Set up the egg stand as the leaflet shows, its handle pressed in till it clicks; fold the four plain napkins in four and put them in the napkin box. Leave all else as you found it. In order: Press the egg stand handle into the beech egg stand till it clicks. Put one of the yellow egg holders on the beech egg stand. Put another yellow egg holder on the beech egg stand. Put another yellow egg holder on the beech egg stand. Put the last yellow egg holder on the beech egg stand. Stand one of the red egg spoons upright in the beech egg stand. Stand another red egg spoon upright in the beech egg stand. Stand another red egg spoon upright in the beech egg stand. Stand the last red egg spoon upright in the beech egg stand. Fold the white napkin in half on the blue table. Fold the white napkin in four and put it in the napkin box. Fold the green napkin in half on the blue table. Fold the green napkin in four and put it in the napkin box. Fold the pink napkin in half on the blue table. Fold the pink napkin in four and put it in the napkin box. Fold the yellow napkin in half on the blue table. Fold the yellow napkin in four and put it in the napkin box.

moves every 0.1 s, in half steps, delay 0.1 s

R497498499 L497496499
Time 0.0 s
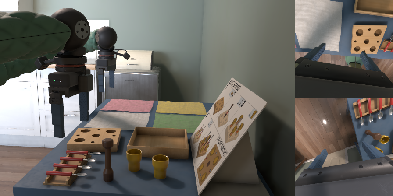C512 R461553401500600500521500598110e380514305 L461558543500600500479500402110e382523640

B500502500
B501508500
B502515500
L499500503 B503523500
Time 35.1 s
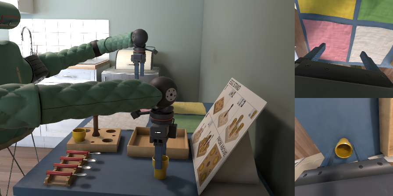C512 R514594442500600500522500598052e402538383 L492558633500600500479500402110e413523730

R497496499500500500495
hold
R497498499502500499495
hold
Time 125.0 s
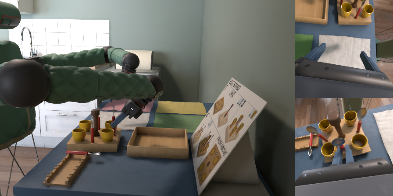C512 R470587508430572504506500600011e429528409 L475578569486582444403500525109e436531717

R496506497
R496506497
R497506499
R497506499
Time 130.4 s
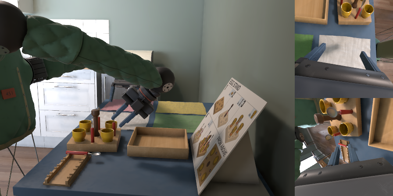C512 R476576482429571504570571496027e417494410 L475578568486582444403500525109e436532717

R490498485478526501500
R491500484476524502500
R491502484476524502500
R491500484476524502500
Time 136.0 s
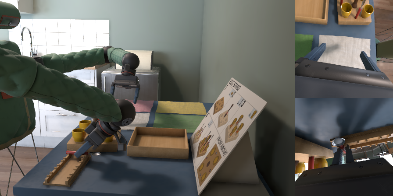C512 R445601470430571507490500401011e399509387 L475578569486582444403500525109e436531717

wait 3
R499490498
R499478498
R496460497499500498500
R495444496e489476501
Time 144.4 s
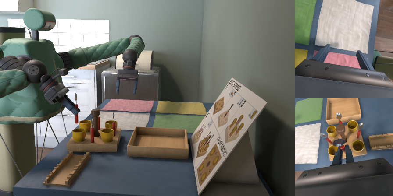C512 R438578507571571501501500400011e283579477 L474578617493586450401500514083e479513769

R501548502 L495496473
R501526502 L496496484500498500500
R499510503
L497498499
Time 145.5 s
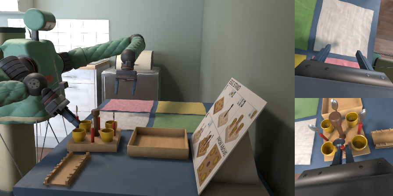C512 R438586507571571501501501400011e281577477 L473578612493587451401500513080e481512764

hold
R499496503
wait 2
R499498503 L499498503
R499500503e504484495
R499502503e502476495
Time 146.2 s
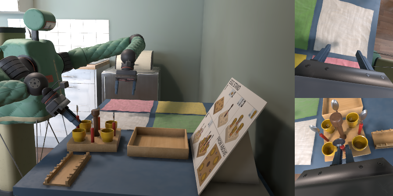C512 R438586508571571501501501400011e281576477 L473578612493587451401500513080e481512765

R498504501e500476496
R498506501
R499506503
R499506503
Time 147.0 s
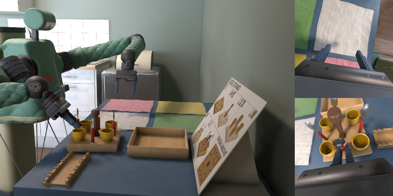C512 R438590508571571501501501400011e279574477 L473578612493587451401500513080e481512764

R499504503
R499504503
R498504501
R498504501
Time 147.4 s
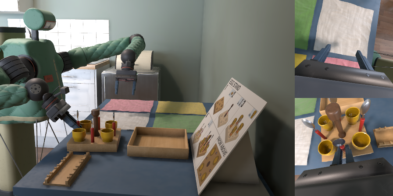C512 R438592508571571501501500400011e279574477 L473578612493587451401500513080e481512764

R499502503
hold
R499496503
hold
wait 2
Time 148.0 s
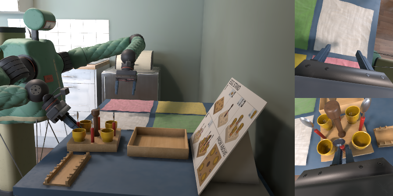C512 R438592508571571501501501400011e279574477 L473578612493587451401500513080e481512764

hold
hold
R499496503500500500510
R499496503500500500509
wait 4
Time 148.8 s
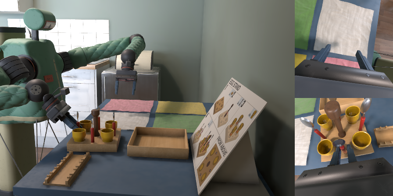C512 R439592508571571501501501400020e279574477 L473578612493587451401500513080e481512764

hold
hold
hold
hold
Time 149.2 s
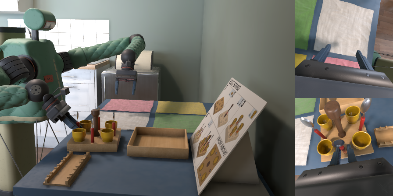C512 R439592508571571501501501400020e279574477 L473578612493587451401500513080e481512764

R496498502
hold
hold
hold
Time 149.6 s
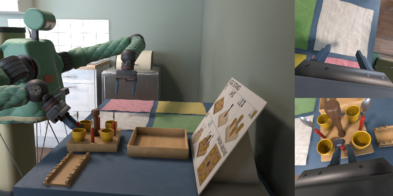C512 R438592508571571501501501400020e279574477 L473578612493587451401500513080e481512764

hold
hold
hold
hold
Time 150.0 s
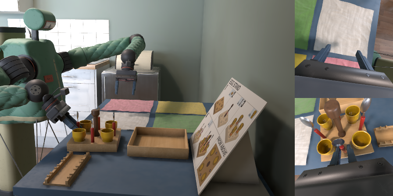C512 R438592508571571501501501400020e279574477 L473578612493587451401500513080e481512764

R494488501
R485478501 L498498501502500499497
R474462503 L498498501504500500500
R466448505498498501503 L498500501506500499500
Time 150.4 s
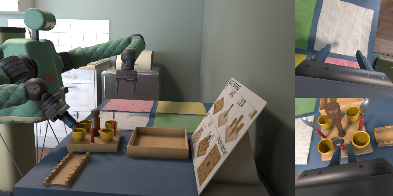C512 R435588508571571501501501400020e277575479 L473578612494587452401500513077e481511763

R471438514498494508500e511494494 L497500499508500498500
R481434524497490515508e536474478 L497500499509498500497
R495434532496486523500e561446462 L500502500509498500500
R504438541497484527505e578428455 L498502501508500498500
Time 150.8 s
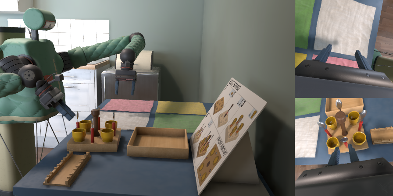C512 R431577511565576503506499400028e282571475 L473578612494590457401499512074e482508760

R508436544495482528500e588420456 L497500499508500498500
R506438545495482528503 L497498499511500499496
R508450544496480525500 L497500499511500499500
R511462542494476522500 L496500500508500498500
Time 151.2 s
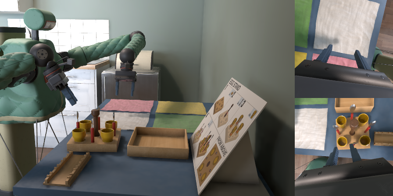C512 R433565520547588508519498402036e299555468 L473579611495593463401500512070e482505755

R516476541493474517500 L496500500508500498500
R517488543492472514504 L498500501509500500496
R519494542491470512500 L497500499509498500500
R520496541491468512500 L497500499509498500500
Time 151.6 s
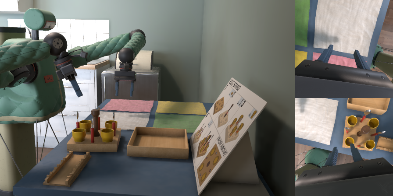C512 R436561528534593511539496408040e313542465 L473580611496595469401499512066e483503751

R520498541492470511500 L498500501511500499500
R521498543492470511504 L498500501510500497496
R520498541491470512500 L497500499508500498500
R520498541491468512500e571442504 L497498499509500500500
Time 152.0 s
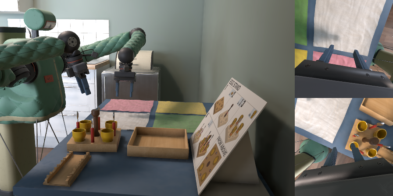C512 R441561537523597511559495420044e327532464 L473581610497597476401500511062e483501746

R520496541491470509500 L497500499509500500500
R520496541491470509504 L496500500508500498496
R521498539492470511500 L496500500508500498500e502488470
R521498539492470511500 L498498501511498499500
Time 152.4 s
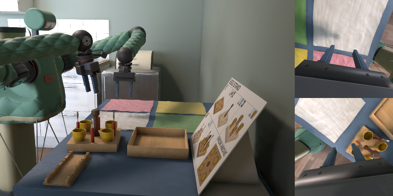C512 R446561545513599509576496435048e341521466 L472581610498598483401500511058e483498741

R523502538491468509500 L497498499511498499500
R526508536491468509500 L497500499508500498496
R533516532492468507500 L497500499508500498500
R538524527493468504503e570480519 L498500501509500500500
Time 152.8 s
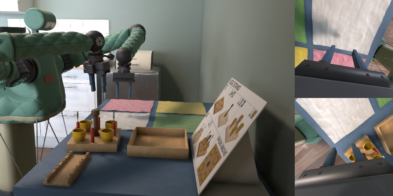C512 R452563552503600505590499455048e356513470 L472582609499599490401500510054e483495736

R542530523495468503500e565482519 L497500499509500500500
R546536521496468502500 L497498499509500500496
R543534520496470500500 L497498499508500498500
R536530517496474500500 L497500499508500498500
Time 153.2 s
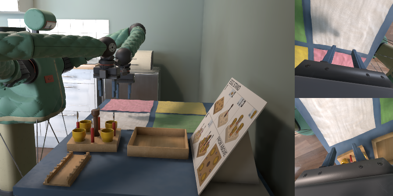C512 R462570557500600501598500478051e368511473 L472582609499600497401499510050e482493732

R526520513497482499500
R514510508499490498500
R506502506 L497496504502500499500
R500496504500498500500
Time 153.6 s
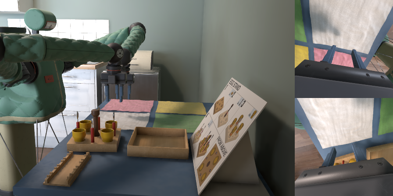C512 R467575559500600500599500490051e373511475 L472583608500600500401500510050e482493730

R498496501
hold
hold
hold
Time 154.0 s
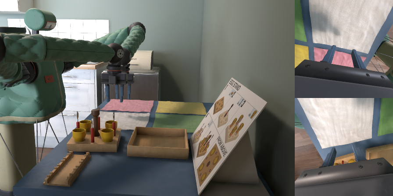C512 R467575559500600500600500490051e373511475 L472582608500600500401500510050e482492729

R497502504 L499502503
R499512503 L499508503
R499528503 L498520501
R499540503e514512501 L498530501e511520487
R498552501e516514500 L498538501e511522487
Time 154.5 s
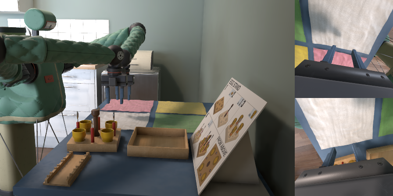C512 R467580559500600500600500490051e374513475 L472586608500600500401500510050e483495729

R498556501 L498540501e513526486
R498560501 L497544504e513532486
R499560503 L499544503e513532486
R499554503 L498538501498498501500e512530484
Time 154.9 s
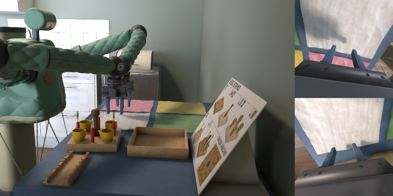C512 R467593559500600500600500490051e376517474 L472596609500600500401500510050e485499727

R497546504 L498532501
R496530502 L497522504
R498518501 L497514504
hold
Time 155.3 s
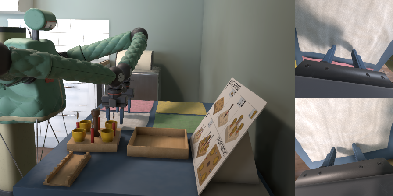C512 R467602559500600500600500490051e377520474 L472602608500600500400500509050e487502726

R499498503 L498498501
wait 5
L498498501
hold
hold
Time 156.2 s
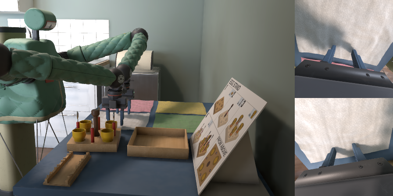C512 R467603559500600500600500490051e378520474 L472603608500600500400500509050e487502725

hold
R499498503
R499500503 L498500501
R498502501 L498502501
R498504501 L499504503
R496504502 L499502503
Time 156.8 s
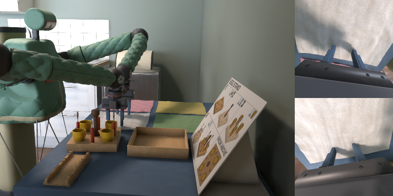C512 R467604559500600500600500490051e378520474 L472604608499600500400500509050e487503725

R497502504 L499502503
R499502503 L498502501
R499502503 L498502501
R498500501 L499502503
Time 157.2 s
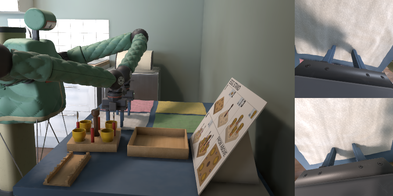C512 R467605559500600500600500490051e378521474 L472605608500600500400500509050e487503725

R498500501
R498500501500502500497
hold
hold
hold
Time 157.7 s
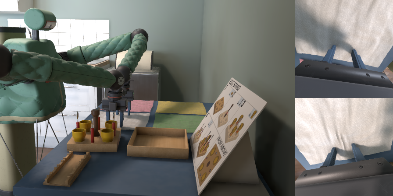C512 R467605559500600500599500489048e378521474 L472605608500600500400500509050e487503725

hold
R501500502499500498493 L499500503500500500490
L499502503500500500490
R498502501
L499502503500500500503
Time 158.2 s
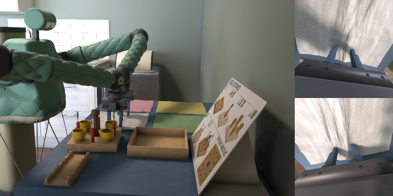C512 R467605559500600500599500490041e378521474 L472605608500600500400500509040e487503725

R499502503500500500493 L498502501500500500494
hold
L499504503500500500490
hold
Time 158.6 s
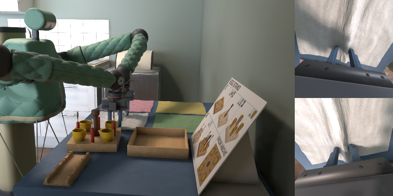C512 R467605559500600500599500490034e378521474 L472605608500600500400500509033e487503725

R498500501 L499502503500500500503
hold
R498502501499500498493 L499502503500500500494
L499502503500500500490
L499504503500500500490
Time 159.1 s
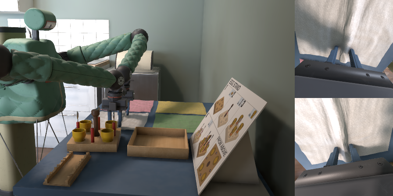C512 R467605559500600500599500490033e378521474 L472605608500600500400500509029e487503725

L499502503500500500503
R501502502500500500493 L497502504500500500494
L498504501500500500490
L499504503500500500490
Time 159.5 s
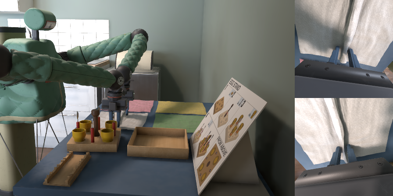C512 R467605559500600500599500490020e378521474 L472605608500600500400500509022e487504725

R498500501 L499502503500502500503
R498500501499500498492 L499502503500502500494
R498502501 L499502503500500500490
L497504504500498500490
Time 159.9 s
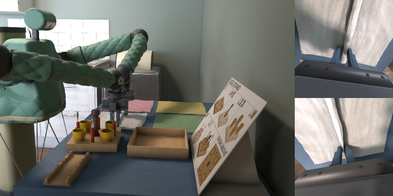C512 R467605559500600500599500490013e378521474 L472605608500600500401500510013e487504725

L496504502500500500503
R499502503500500500494 L499502503500500500494
R501502502500500500494 L499502503500500500493
R501502502500500500495 L499504503500500500493
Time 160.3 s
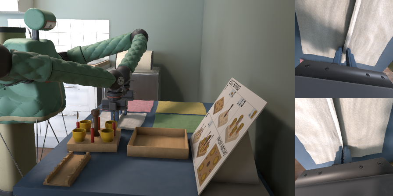C512 R467605559500600500599500490003e378521474 L472605608500600500400500510008e487504725

R498502501
hold
L498502501
hold
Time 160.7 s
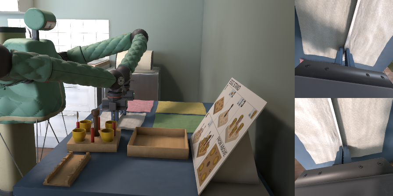C512 R467605559500600500599500490002e378521474 L472605608500600500400500510008e487504725

hold
hold
hold
L499504503
hold
L499502503
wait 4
L499504503
hold
hold
L499502503
hold
hold
hold
L499504503
hold
L499502503
hold
hold
L499504503
hold
L499502503
hold
hold
L499504503
hold
hold
L499502503
hold
hold
hold
L499504503
hold
hold
L499502503
hold
hold
L499504503
hold
hold
L499502503
hold
hold
hold
L499500503
R498498501 L499498503
hold
hold
hold
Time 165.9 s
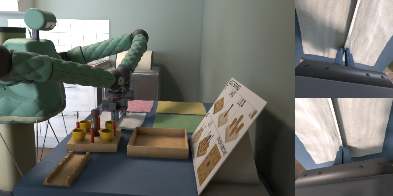C512 R467605559500600500599500490002e378521474 L472605608500600500400500510008e487504725

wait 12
R499494503 L498494501
R499488503 L498488501
R498478501 L499478503
R498468501 L497470504500500500495
